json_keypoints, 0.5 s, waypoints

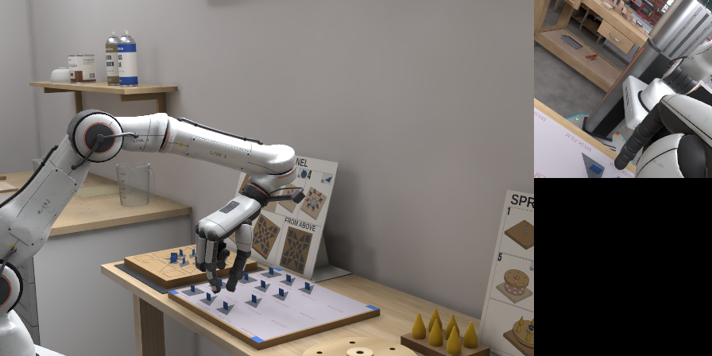R 450 -271 64, -10 3 -99, -94 33 11, 4, tips 22 48 177, 22 85 179, 9 62 106, -14 58 93, -30 55 84. Base. Camera -714 -1310 563, 78 61 -17, 61 -79 -3
{"arm": {"points": [462.3, -275.2, 183.5, 461.2, -275.0, 62.9, 439.0, -267.2, 65.4], "thumb": [21.5, 48.3, 176.9], "index": [22.2, 84.5, 178.6], "middle": [8.8, 61.8, 105.6], "ring": [-14.3, 57.6, 93.1], "little": [-30.4, 55.1, 84.4]}, "base": [0.0, 0.0, 0.000]}

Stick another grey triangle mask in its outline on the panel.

{"arm": {"points": [444.0, -294.2, 174.3, 441.5, -294.0, 53.7, 420.5, -283.7, 56.5], "thumb": [21.8, 48.2, 177.0], "index": [22.1, 84.6, 178.6], "middle": [8.7, 61.8, 105.7], "ring": [-14.4, 57.7, 92.9], "little": [-30.0, 55.1, 84.3]}}
